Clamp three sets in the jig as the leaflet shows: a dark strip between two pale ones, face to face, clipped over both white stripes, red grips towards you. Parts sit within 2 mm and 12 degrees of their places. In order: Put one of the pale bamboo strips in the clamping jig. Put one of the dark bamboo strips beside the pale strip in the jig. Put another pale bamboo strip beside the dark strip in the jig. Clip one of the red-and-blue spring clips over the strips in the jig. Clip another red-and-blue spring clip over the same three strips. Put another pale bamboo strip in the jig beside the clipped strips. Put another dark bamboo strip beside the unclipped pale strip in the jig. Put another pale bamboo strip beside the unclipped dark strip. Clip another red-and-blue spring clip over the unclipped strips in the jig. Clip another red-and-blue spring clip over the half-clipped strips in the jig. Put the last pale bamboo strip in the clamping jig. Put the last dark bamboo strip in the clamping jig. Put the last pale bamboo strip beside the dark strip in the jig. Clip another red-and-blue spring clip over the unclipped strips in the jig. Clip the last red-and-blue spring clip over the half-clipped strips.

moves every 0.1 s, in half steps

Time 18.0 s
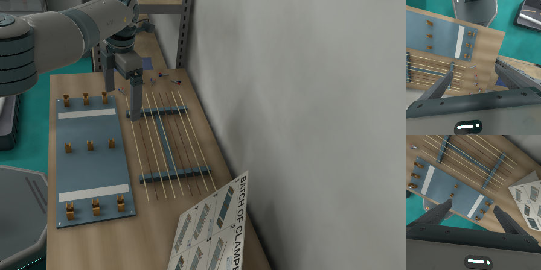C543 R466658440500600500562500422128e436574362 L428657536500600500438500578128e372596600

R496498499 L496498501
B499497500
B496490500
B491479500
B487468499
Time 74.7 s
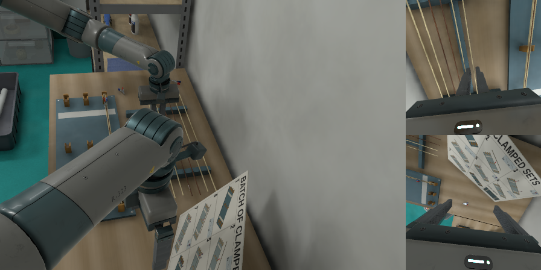C543 R494658344500600500542500409128e447575275 L487720488500600501404500471015e412651528

hold
L496498501
L494498502
hold
hold
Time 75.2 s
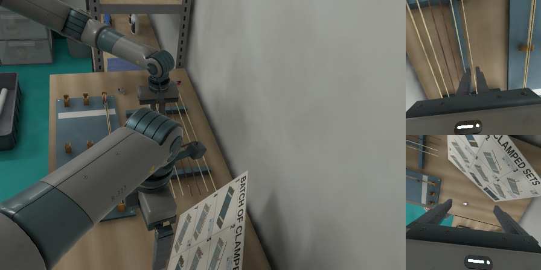C543 R494658344500600500542500409128e447575275 L487720488500600500404500471015e412651528

hold
L499506502
L498516501
L496520501
L496518501
hold
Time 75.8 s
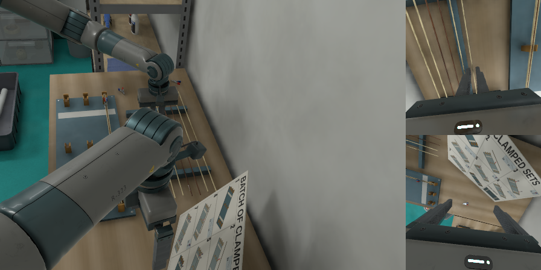C543 R494658344500600500542500409128e447575275 L486723488500600500404500471015e411652528

L498506501
hold
L498500501
hold
L498498501499500498485
hold
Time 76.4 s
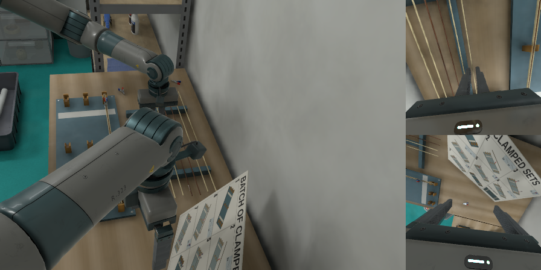C543 R494658344500600500542500409128e447575275 L487724488500600500404500471013e411652528

hold
L496498501
hold
hold
L496474501
L494448500e506488507
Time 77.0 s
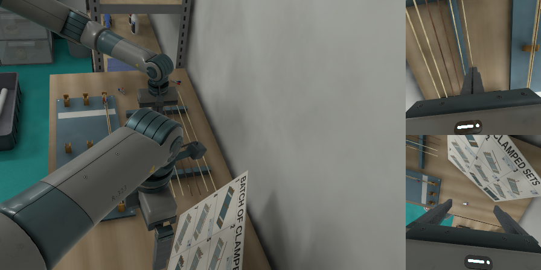C543 R495658344500600500542500409128e447575275 L487722488500600500404501471001e411652528

L480414495e505482517
L460398490e497482526
L422416478
L385448466e459496548
L359478459e450498553
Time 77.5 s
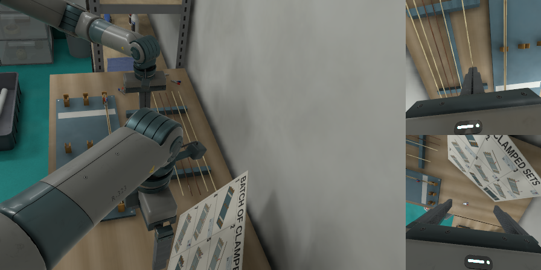C543 R494658344500600500542500409128e447575275 L473707484502600500404502471001e407650535

L347492456e450492555
L343498455e453496548
L343502455e457494540
L347514456e453510527
L359528459
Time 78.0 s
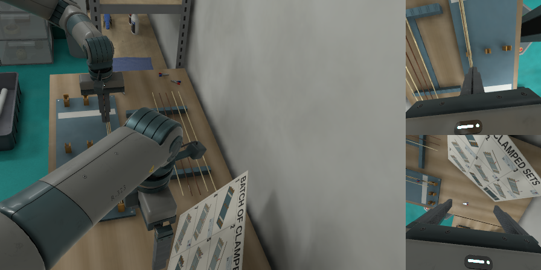C543 R494657344500600500542500409128e447575275 L442707475502600501404502471001e397649545

L394550468
L435560480
L471552491
L489534499
L496516501
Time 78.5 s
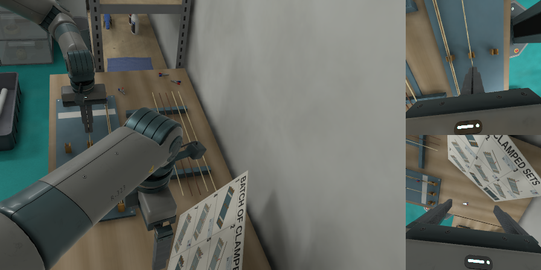C543 R494658344500600500542500409128e447575275 L431717472501600500404501471001e389655545

hold
hold
hold
L496504501
L498510501
L498516501
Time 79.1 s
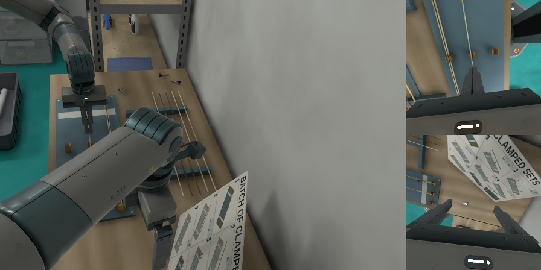C543 R494657344500600500542500409128e447575275 L431718472500600500404500471001e388656545

L498516501
L501512502
L503506503
L505502503
hold
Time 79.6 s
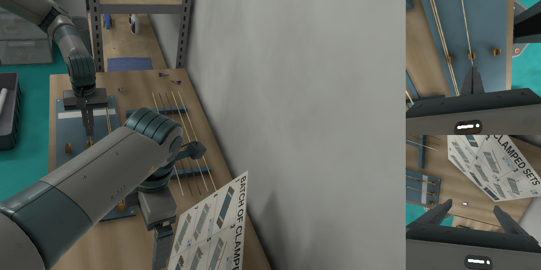C543 R494657344500600500542500409128e447575275 L432721472500600500404500471001e388656544

L502498501500500500500
hold
hold
hold
L498498501500500500500
hold
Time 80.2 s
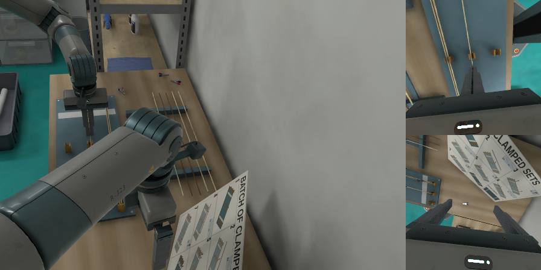C543 R494657344500600500542500409128e447575275 L432721472499600500404499471001e388656544

hold
hold
L498500501499500498514
hold
hold
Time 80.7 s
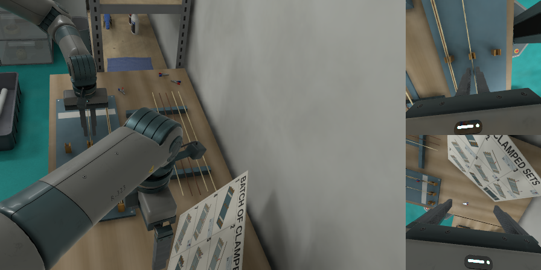C543 R494658344500600500542500409128e447575275 L432721472500600500404500471015e388656544

hold
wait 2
L507478504
L521462509
L559462517
L593478529
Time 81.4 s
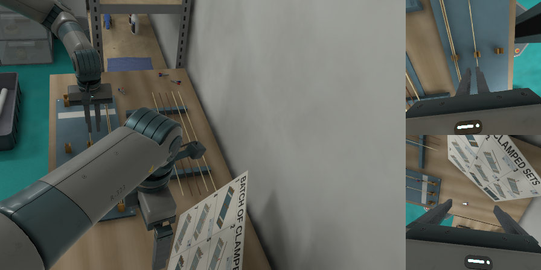C543 R494657344500600500542500409128e447575275 L435717473500600500404500471015e390654545

L622492538
L635498540
L642500543
L642500543
L642500545501500498500
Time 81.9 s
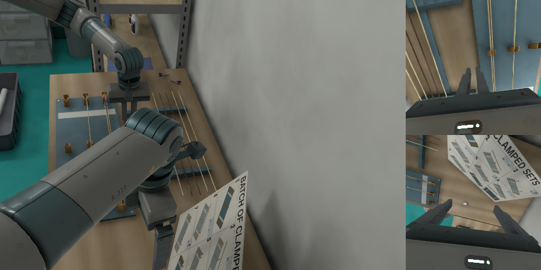C543 R494658344500600500542500409128e447575275 L466716482499600500404499471015e404647541

L644500544
L644500544
L638502542
L615508535
L586514529
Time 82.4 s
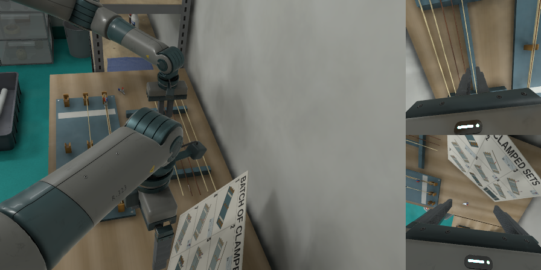C543 R495658344500600500542500409128e447575275 L495718490499600500404498471015e419639530

L548516518
L521514509
hold
L498504501
hold
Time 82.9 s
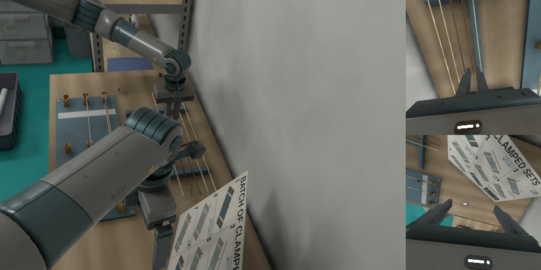C543 R494657344500600500542500409128e447575275 L500720491500600500404500471015e423639526

hold
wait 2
L498508501
L498516501
L498520501
L499516502
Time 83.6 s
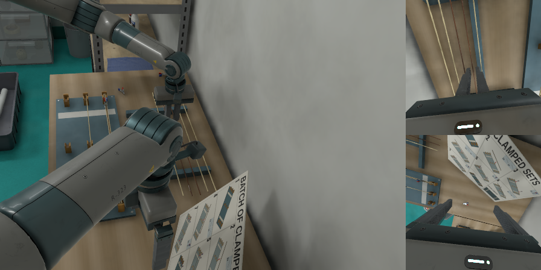C543 R494658344500600500542500409128e447575275 L500722491500600500404500471015e423639525

L498510501
L496506501
hold
hold
hold
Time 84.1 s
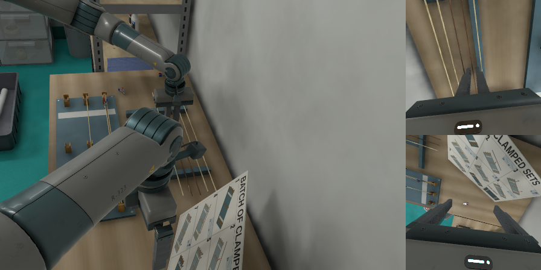C543 R494658344500600500542500409128e447575275 L500724491500600500404500471015e423640525

L498498501500500500485
hold
hold
hold
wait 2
L496474501e501498502
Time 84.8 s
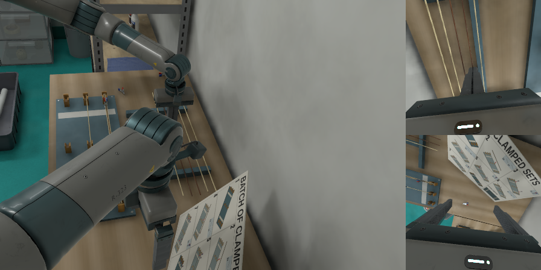C543 R494658344500600500542500409128e447575275 L500724491500600500404500471001e423640525

L494448500
L480414495
L460398490
L420416478
L382448468
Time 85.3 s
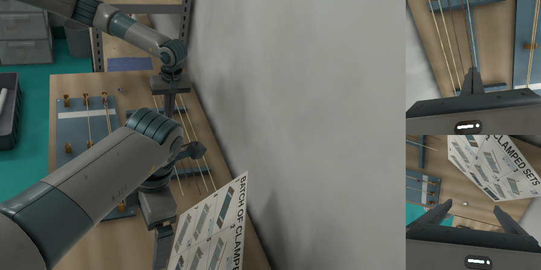C543 R494658344500600500542500409128e447575275 L494709490501600500404501471001e420636532

L355478460
L345492456
L343498455e429540538
L343500453e431542529
L343502453
